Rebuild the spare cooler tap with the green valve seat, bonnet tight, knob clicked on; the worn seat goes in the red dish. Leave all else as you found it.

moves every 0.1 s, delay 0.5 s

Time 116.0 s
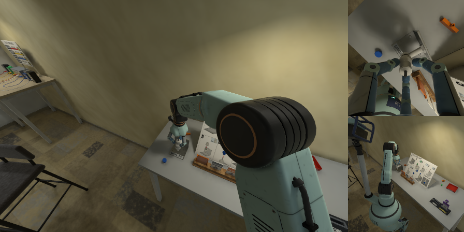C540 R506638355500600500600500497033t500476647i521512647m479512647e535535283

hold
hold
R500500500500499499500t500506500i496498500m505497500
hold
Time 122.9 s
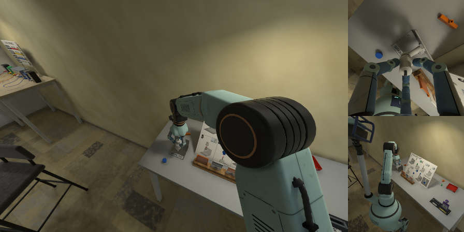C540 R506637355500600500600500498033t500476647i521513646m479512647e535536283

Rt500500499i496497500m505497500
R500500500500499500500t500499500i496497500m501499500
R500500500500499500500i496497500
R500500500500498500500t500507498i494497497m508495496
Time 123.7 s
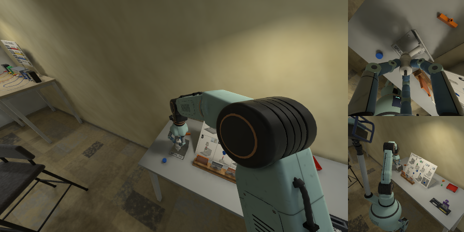C540 R506637355500600500600500499025t500478647i517510647m483510648e535535283

R500500500500449500500t500513494i485491491m517491491
R500500500500448500500t500515494i483490491m518490490
R500499500500448500500t500515493i483490490m519489489
R500499500500448500500
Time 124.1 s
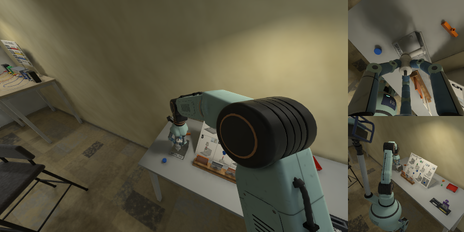C540 R506637355500600500597500525022t500480646i515509646m484509646e535535283

R500500500500449500500t500515493
R500500500500448500500
R500500500499449500500
R500500500499449500500
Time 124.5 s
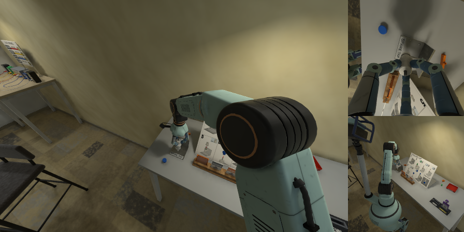C540 R506637355500600500551500586021t500480646i516509646m485509646e535535283

R500500500500448500500
R500500500500448500500
R500500500500448500500
R500499500500449500500
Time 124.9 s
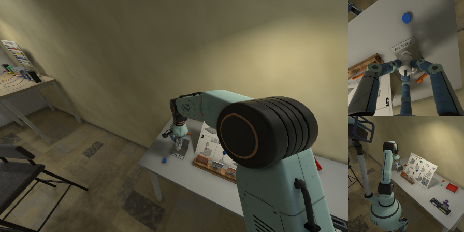C540 R506637355500600500476500597021t500481646i516509646m485509646e535535283

R501498500500448500500
R501498500500448500500
R500498500500452500500
R500499500500470500500
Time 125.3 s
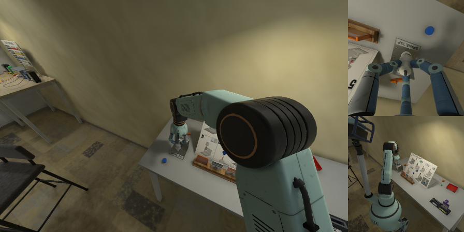C540 R506637355500600500414500551021t500481646i516509646m485509646e535535283

R500500500500490500500
Rt500513494i486491492m517492491
Rt500511495i488492494m514493493
R500499500
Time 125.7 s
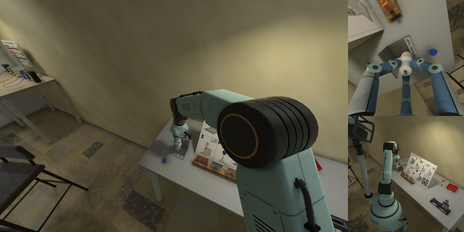C540 R506636355500600500403500476021t500481646i516509646m485509646e535535283

R500495500
R500490500
R499487500500501500500
R499485500500503500500
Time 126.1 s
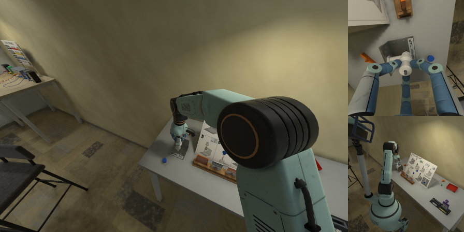C540 R506636355500600500409500459021t500481646i516509646m485509646e535535283

R500480500500505500500
R500476499500508500500
R501474493500510500500
R502475485500512500500
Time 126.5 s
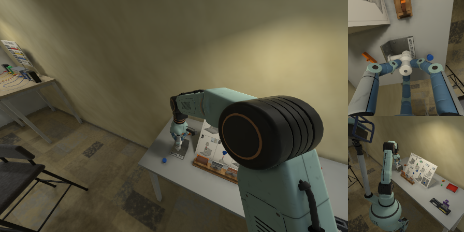C540 R506633355500600500409500459021t500481646i516509646m485510646e535534282

R504492472499515500500
R505514461499516500500
R505529461500517500500t501512495i486493493
R505537465500517500500t501513494i484492492m515490492
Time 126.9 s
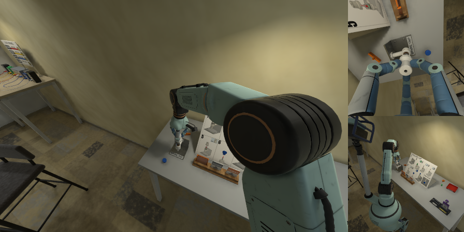C540 R506624355500600500405500469021t500481646i516509646m485510646e536532279

R504542472499517500500t501515493i482491490m517489490
R503541480499516500500i482490489m518489489
R502537488500513500500t501515493
R501531493500510500500t501515493i482489490
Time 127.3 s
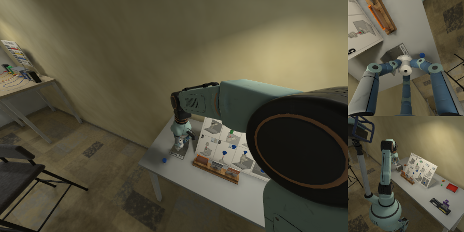C540 R508624342500600500400500491021t500481646i516509646m485510646e539525270

R500524497500507500500
R500518499t501513494i485491492m516491491
R500509500t501511495i488493494m513493493
R500502500500500500500t501511495
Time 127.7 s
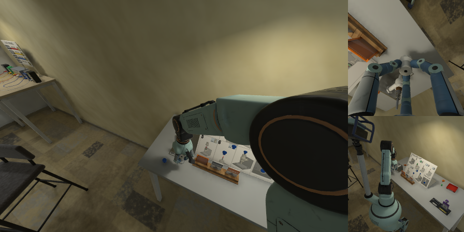C540 R509642330500600500401500516021t500481646i516510646m485510646e539524269

Rt501511495
Rt501511495m513492493
R500500500
hold
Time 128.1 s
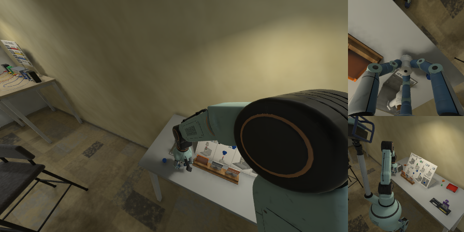C540 R509652329500600500403500524021t500481646i516510646m485510646e537527273

hold
R500508500
R500516500
R500516500
R501512500
R501506500
hold
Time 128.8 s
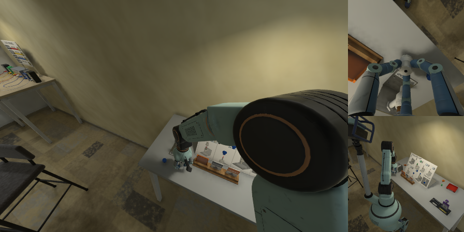C540 R509652329500600500403500524021t500481646i516510646m485510646e537528274

Rt501512494i485492492m514491492
Rt501514493i483491491m516490491
Rt501511495i486492493m513492493
Rt500504499i495497498m505497498
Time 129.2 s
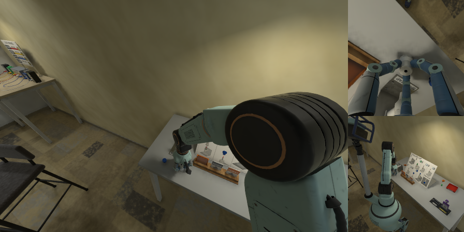C540 R509658329500600500403500524021t500481646i516510646m485510646e536530277

Rt500499500i501500500m499500500
Rt500496500i503501500m497501500
Rt500495500i504502500m496502500
Rt500491500i507504500m491504500
Rt500494500i506503500
Ri504502500m495502500
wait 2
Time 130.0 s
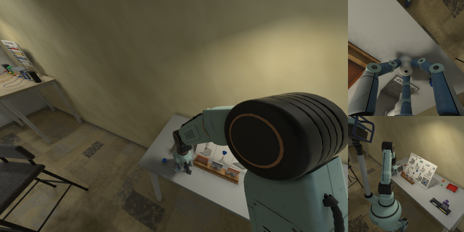C540 R510658329500600500403500524026t500479646i518511646m483511647e536530277

R499490500t500504500i496498500m504497500
R499478500
R500468501i496498500m504497500
R500463503500499500500t500504500i497498500m503498500
R499458509500498500500t500503499i496497498m505497498
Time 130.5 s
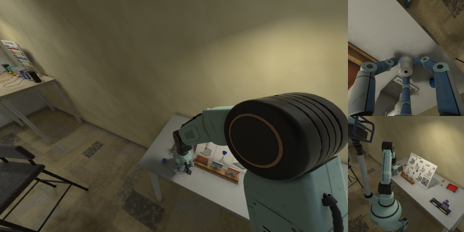C540 R510658329500600500403500524040t500472646i524514646m476514647e536531277

R498455516t500502500i498499500m502499500
R496457523499498500500t500503499i494496498m506497498
R496462529t500500501i501500501m499501501
R495468534500499500500t500504499i495497498m505497498
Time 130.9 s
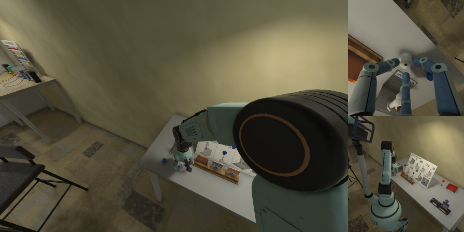C540 R509650329500600500403500524032t500475646i521512646m479512647e537527273

R495476535500499500500t500499501i503502501m497502501
R496488533500499500500
R497501528500499500500
R498509518m498501501
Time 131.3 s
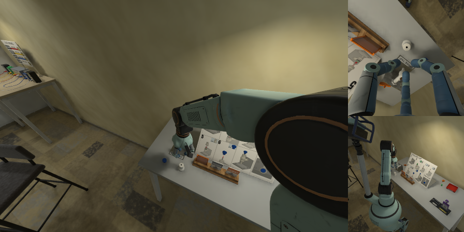C540 R508631336500600500402500522025t500479646i517510646m483510646e540523268

R499512508501499500500
R500508502
hold
hold
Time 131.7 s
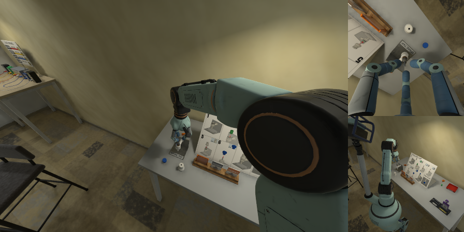C540 R506620350500600500402500520024t500479646i517510646m483510646e538528274

hold
hold
R499508500
R499518500
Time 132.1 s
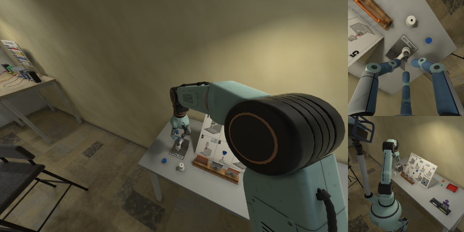C540 R506624355500600500402500519027t500479647i519511646m481511647e537532279

R500524501
R500527500
R500526500
R500522500
R501517500
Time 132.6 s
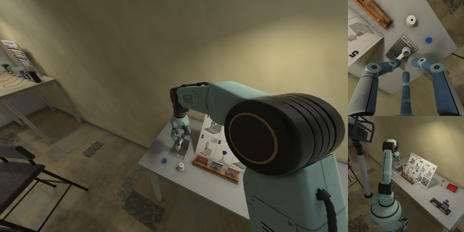C540 R506625355500600500402500519027t500479647i519511646m481511647e536532279

R501512500
R500506500
R500502500
hold
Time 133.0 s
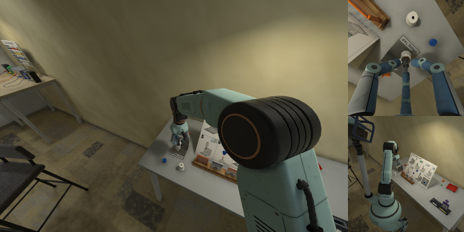C540 R506636355500600500402500519027t500479647i519511646m481511647e535535283

hold
Rt500505500i497498500m505497500
hold
Rt500505500i496498500m505497500
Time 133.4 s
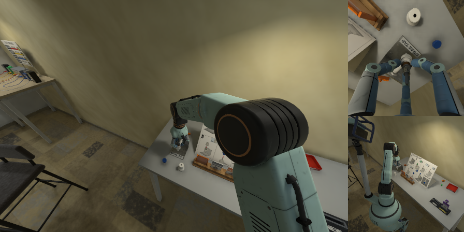C540 R506642355500600500402500519027t500479647i519511646m481511647e535537284

Rt500505500i496498500m505497500
Rt500505500i496498500m505497500
Rt500505500i496498500m505497499
Rt500502499i497498499m504498498
Rt500505497i493496496m508495495
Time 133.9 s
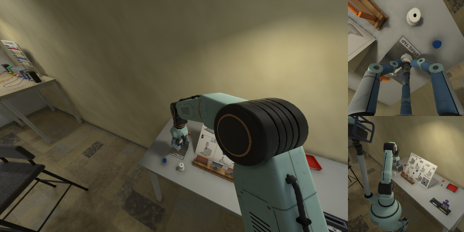C540 R506642355500600500402500519020t500483647i517510646m485509647e535537284

Rt500508495i489493493m512493492
Rm512493493
Ri489494494
hold
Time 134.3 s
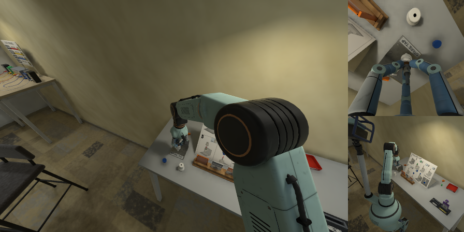C540 R506642355500600500402500519014t500486647i514509647m487508648e535537284

Rt500506497
hold
hold
R500493499
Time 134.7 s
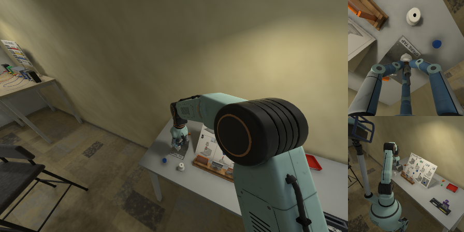C540 R506642355500600500402500519013t500487646i514508646m488507647e535537284

R499485500
R491482503500499500500
R481485508499497500500
R470497513499496499500
R462511517500495500500
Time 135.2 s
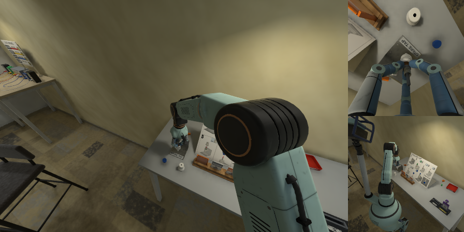C540 R506642355500600500402500519013t500487646i514508646m488507647e535537284

R461521516500495500500
R466526514500496500500
R475529510501496501500
R485528506501497501500
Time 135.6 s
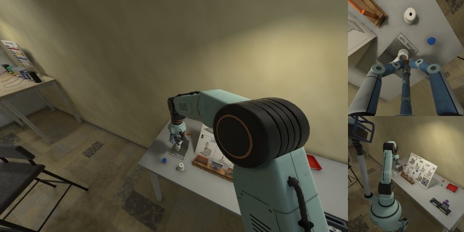C540 R501635357500600500401500517012t500487646i514508646m488507647e533537284

R493522503
R498516501
R500509500
hold
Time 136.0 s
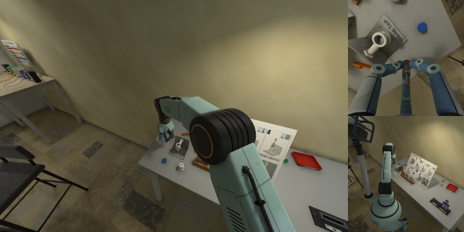C540 R486643363501600499400501510012t500487646i514508646m488507647e523550292

Rm511495494
hold
R500500500500499500500
hold
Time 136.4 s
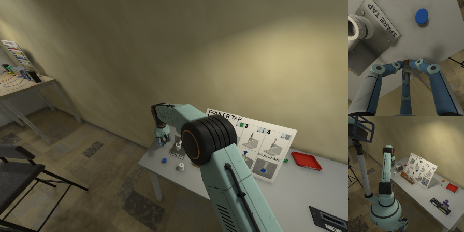C540 R481653365500600500400500507012t500487646i514508646m488507647e520556295

hold
R500508500
R500516500
R500516500
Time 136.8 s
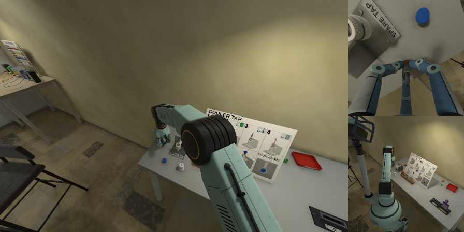C540 R481654365500600500400500507012t500487646i514508646m488507646e520556295

R501511500
R501505500
R500502500
hold
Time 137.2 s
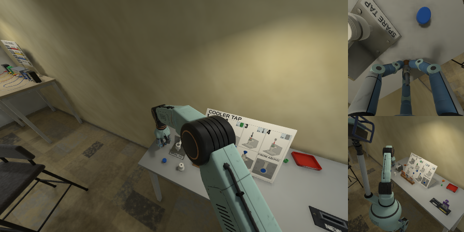C540 R481656365500600500400500506012t500487646i514508646m488507646e520557295

hold
Rt500505498i492496496m508496496
Rt500502499i497499499m503499499
Rt500499500i501501500m499501500
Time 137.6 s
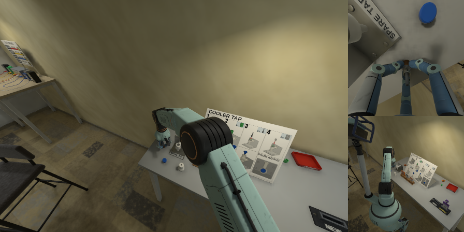C540 R482660365500600500400500506012t500487646i514508646m489507646e519559297

Rt500497500i503502500m497502500
Rt500495500i504502500m496502500
Rt500490500i508505500m491505500
Rt500492500i505503500m493504500
Rt500495500i503502500
Rt500499500m498501500
hold
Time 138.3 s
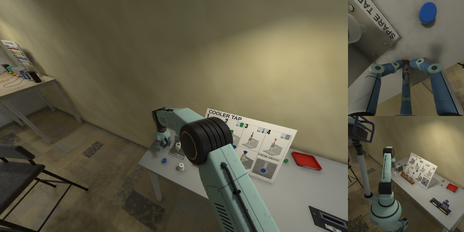C540 R482660365500600500400500506017t500484646i516509646m486508647e519559297

hold
R500488500500501500500
R500476500500502500500
R500466499500503500500
R500462495500505500500
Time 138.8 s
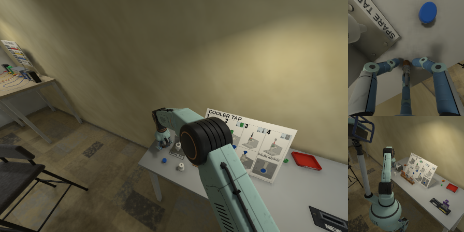C540 R482660365500600500400500506033t500476646i521512646m479512647e519559297

R500467479500506500500
R501474462500507500500
R506478454500507500500
R513478453499507500500
